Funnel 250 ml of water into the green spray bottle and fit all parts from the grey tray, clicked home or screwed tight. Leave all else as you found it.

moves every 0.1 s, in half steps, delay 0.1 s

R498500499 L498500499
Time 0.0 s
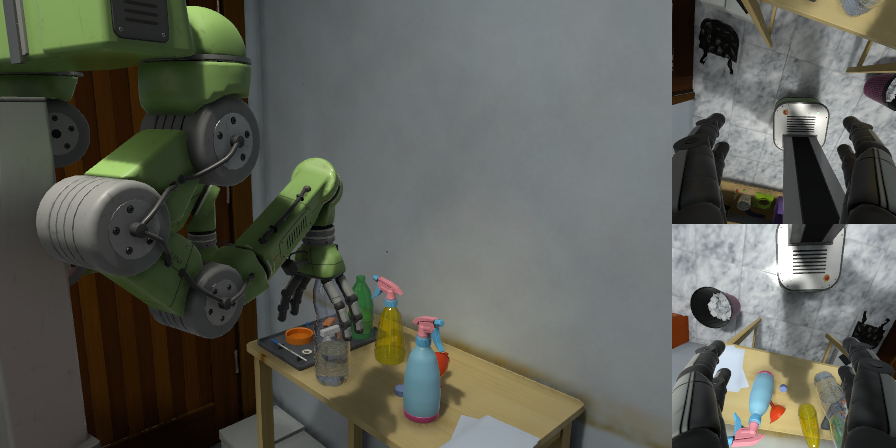C512 R494591473500600500418500557126t518426647i518574647m482574647r482426647e456556412 L428606524500600500582500443126t518574647i518426647m482426647r482574647e375560471

R498494499 L498494499
R498478499e500480500 L498478499e500480500
R498462499e500464500 L500462500e500464500
R498454499e500454500 L501454498e502456501
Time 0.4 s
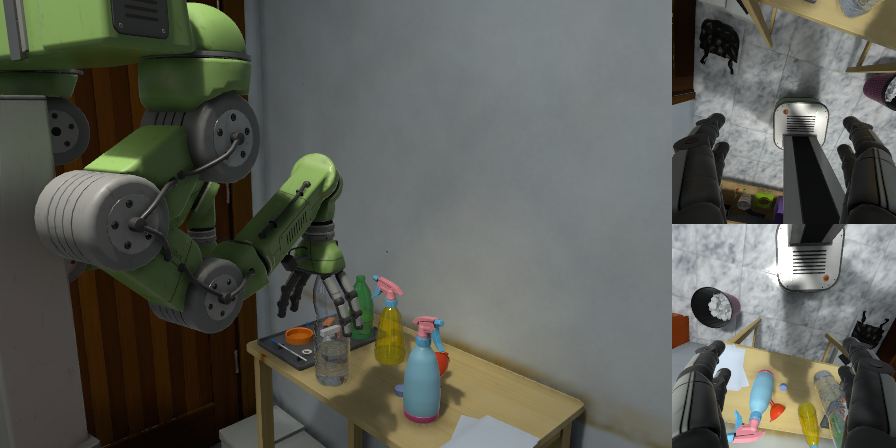C512 R494588473500600500418500557126t518426647i518574647m482574647r482426647e456554412 L428603524500600500582500443126t518574647i518426647m482426647r482574647e375559471

R501456498e500456500 L500456497e500456500
R501464498e500464500 L498464499e498460499
R498480499e500480500 L498480499e498478499
hold
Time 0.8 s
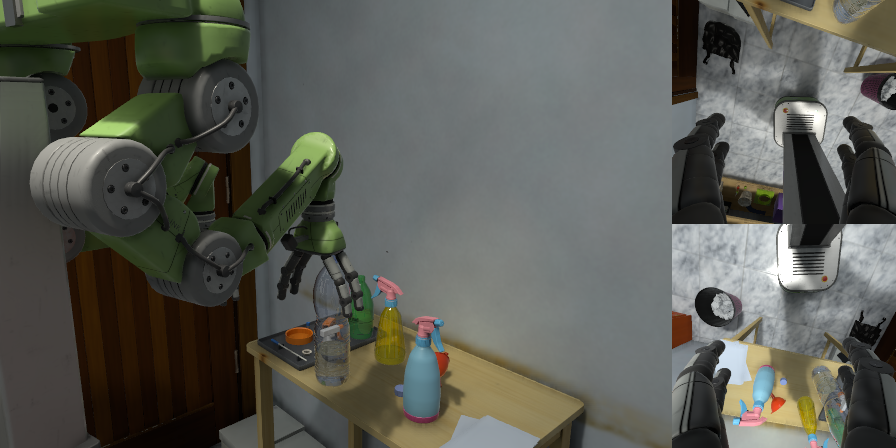C512 R494580473500600500418500557126t518426647i518574647m482574647r482426647e456545413 L428594524500600500582500443126t518574647i518426647m482426647r482574647e375549471

hold
hold
hold
R524480515506496489500t500504500i500496500m500496500r500504500e500498500 L513480529511500496500e511512512
R552458532510492478500t500510500i500490500m500490500r500510500 L527460558522498492500e522516523
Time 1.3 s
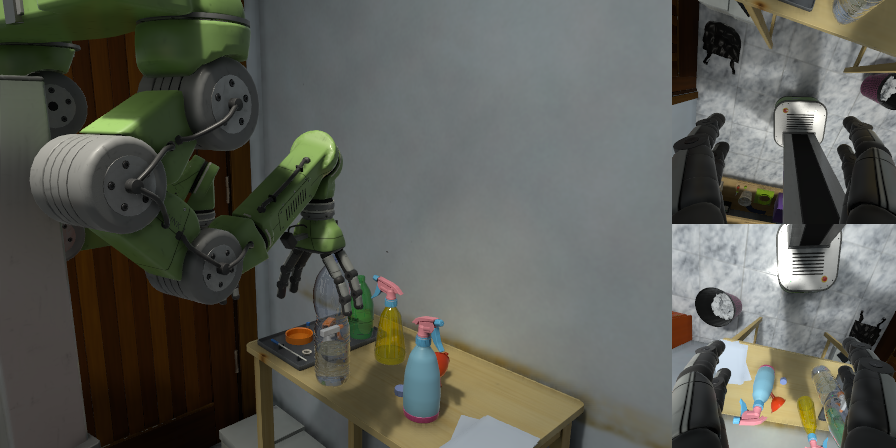C512 R494580473500600500418500557126t518426647i518574647m482574647r482426647e456545412 L428594524500600500582500443126t518574647i518426647m482426647r482574647e375549471

R568446537511488470500t500512500i500489500m500489500r500511500 L535448575529498490500
R575442535509488466500t500510500i500489500m500489500r500511500 L533446580533498491500
R581436530506486461500t500507500i500489500m500489500r500511500 L530438586539496490500
R585428525505486455500t500505500i500489500m500489500r500511500 L528430590542496490500
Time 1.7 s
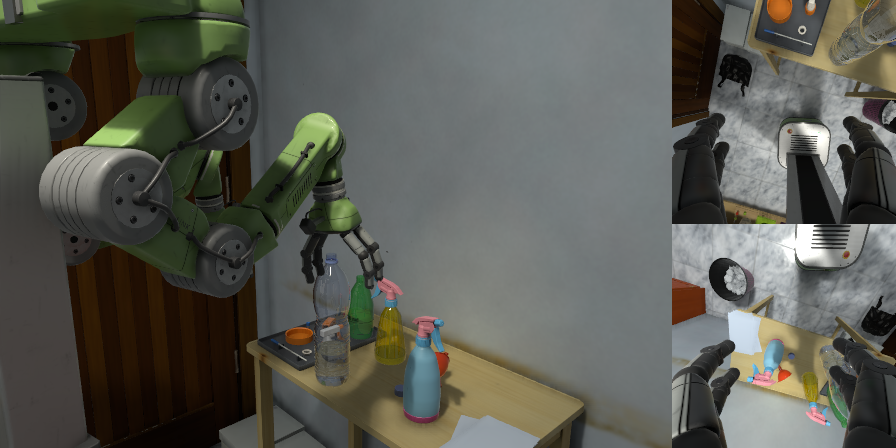C512 R507570481518598508415512551106t518439647i518561647m482561647r482439647e459544418 L435585539506598519583506445126t518574647i518426647m482426647r482574647e381551476

R586418521503484451500t500505500i500489500m500489500r500511500 L527420591544496487500
R586410518502484450500t500506500i500489500m500489500r500511500 L525414590547494487500
R584404517500486449500t500507500i500489500m500489500r500511500 L523406586547494487500
R581398514502488447500t500508500i500489500m500489500r500511500 L521400582548494485500
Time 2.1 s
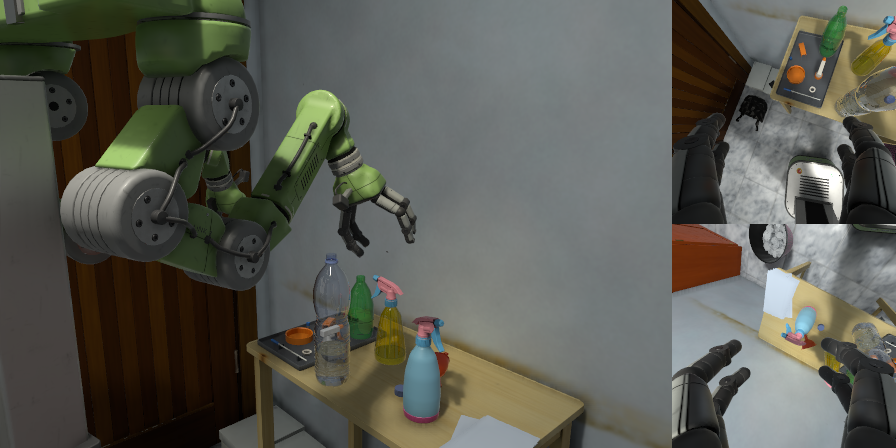C512 R526553486548587513418539542086t518446647i518548647m482548647r482452647e464544425 L441569559512587547586515451126t518574647i518426647m482426647r482574647e386552482

R574392514499488448500t500509500i500489500m500489500r500511500 L521396576547494484500
R566390510499490448500t500509500i500488500m500488500r500512500 L520390568547496484500
R558384508497492446500t500509500i500488500m500488500r500512500 L518388561545496482500
R553380504496492448500t500510500i500493500m500493500r500507500 L516384554545496482500
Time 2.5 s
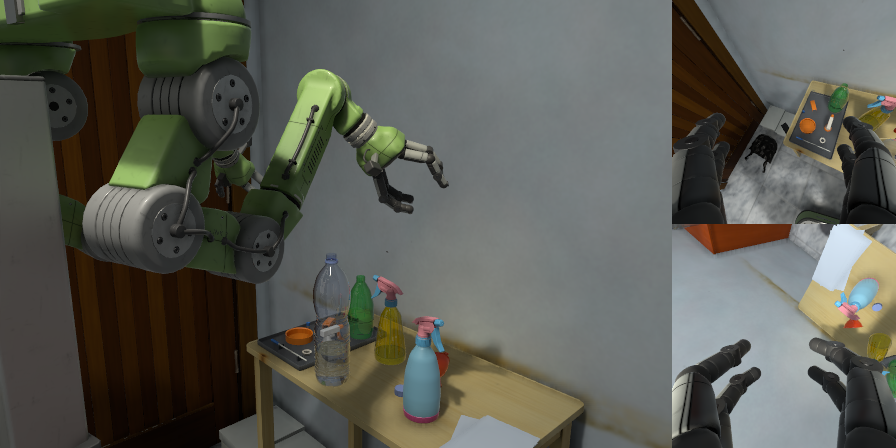C512 R543531490574565518433566535061t518457647i518535647m482535647r482465647e468544432 L446547577518566573590520460126t518574647i518426647m482426647r482574647e392552488

R544378502496494448500t500512499i500494499m500494499r500506499 L513382544545496482500
R536380501495496449500t500512499i500496499m500496499r500504499 L512382536545498482500
R527380499493496448500t500503499i500492498m500492498r500508498 L510384529544500481500
R520380498492496450500t500511496i500478493m500478493r500522493 L510384523544500481500
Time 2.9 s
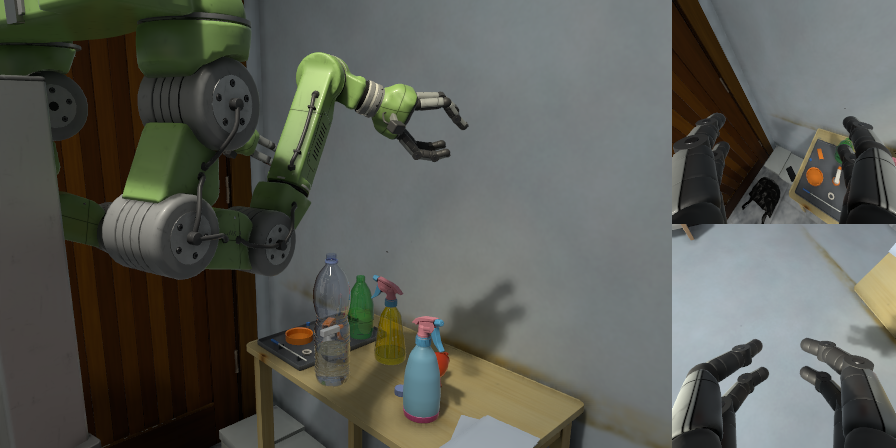C512 R554505491591535520460587529039t518471646i518526646m482526646r482474646e472543438 L449522588522538590593520469126t518574647i518426647m482426647r482574647e397552492

R513384497492498450500t500504501i500500501m500500501r500500501 L506386515544500481500
R507386495492500450500t500509499i500491498m500491498r500509498 L504390508542502483500
R500392490489502450500t500498502i500511503m500511503r500489503 L497394503541502484500
R497396487486506450500 L492396501540500486500
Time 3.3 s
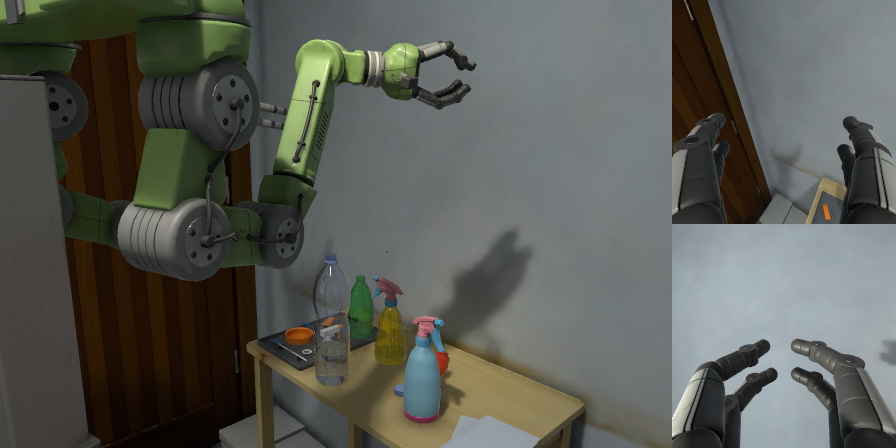C512 R558480491598503520492597523022t518478646i518516645m482516645r482484645e475542442 L451497592525507597595516474126t518574647i518426647m482426647r482574647e400551496

R494402485485508452500 L486402499540498489500
R490408484484510453500 L483408496540498491500
R485416483481512454500 L478414492541498494500
R483422486478512454500 L475422490541498497500e494500508
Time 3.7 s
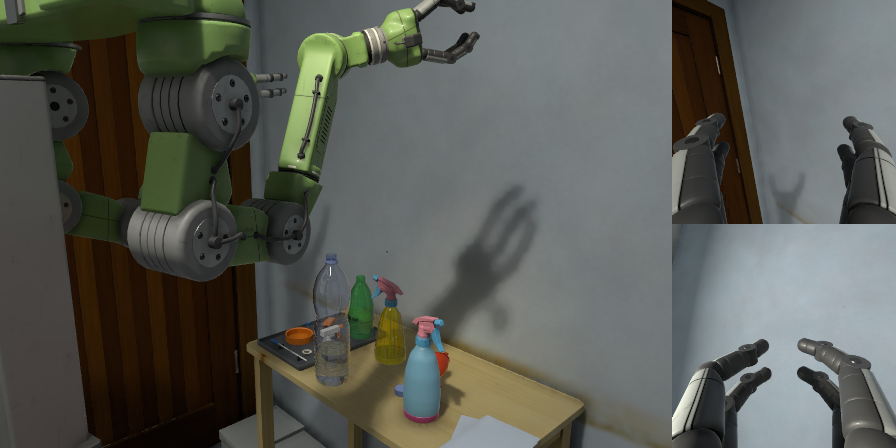C512 R557458488595473516526596512031t518476646i518523646m482523646r482476646e477542445 L449476592523478595597515480126t518574647i518426647m482426647r482574647e402551499

R480432489475514454500 L476430485540496499500
R479440491474516456500 L476436485539496503500
R478450495473518457500 L480444484537496505500
R477456502470518458500 L481450482538496507500
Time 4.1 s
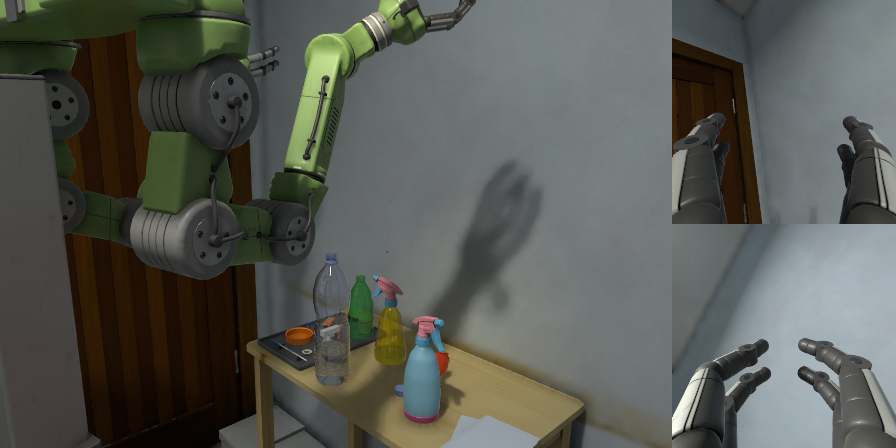C512 R554443486583447514555583492032t518476647i518524646m482524646r482476646e478542445 L445460590521453586597520487126t518574647i518426647m482426647r482574647e401551501

R477464507467518458500 L484458482535496511500
R475470508466518460500 L487464481534498515500
R476476514465520461500e514514499 L491470480532498518500
R476482517466520462500e514512499 L494476479530498520500e486498499
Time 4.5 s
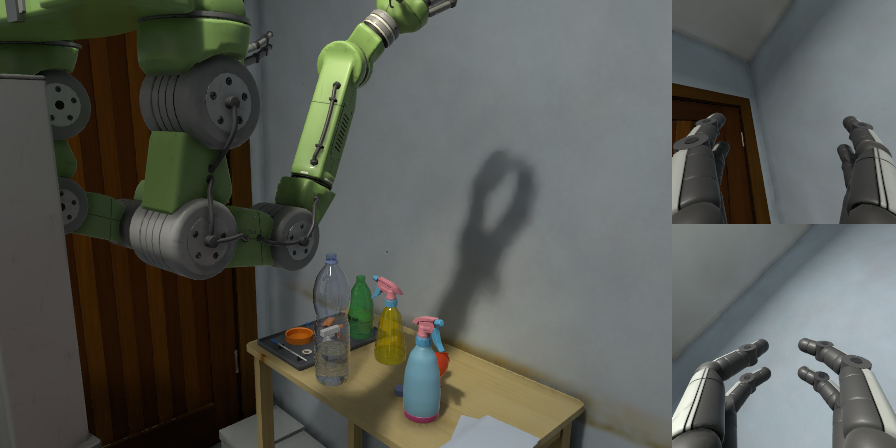C512 R549434488567428519573559466032t518476647i518524646m482524646r482476646e480543443 L442450586524435572595530495126t518574647i518426647m482426647r482574647e399552503

R479490519468518466500 L497484485525498520500
R484498520470514470500 L500492490522498520500
R488502518472512475500 L499496489519496518500
R489504514476512478500 L497498485516498515500e466444460
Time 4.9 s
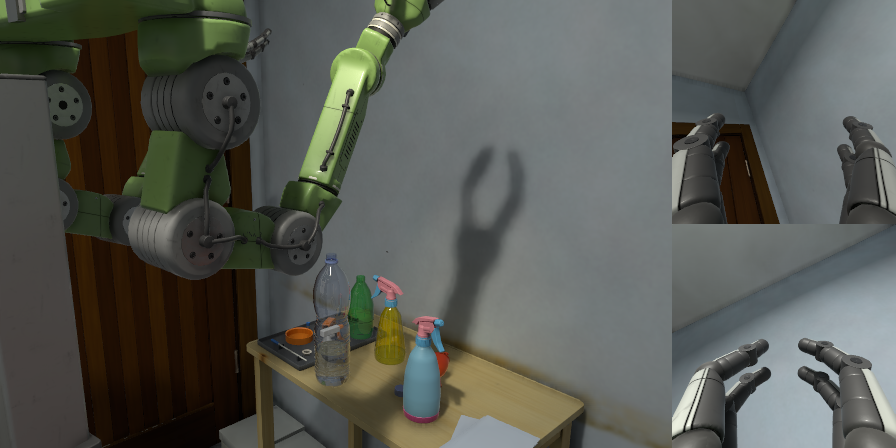C512 R544432493551419529578530445032t518476647i518524646m482524646r482476646e481544441 L442447583533427560590544504126t518574647i518426647m482426647r482574647e393547499

R491508514477512481500 L503502487513500516500e493492497
R495510519477510484500 L505504497510500516500
R497514526474510481500 L509510502511500519500e495498503
R498524532468514476500 L509520502513498526500
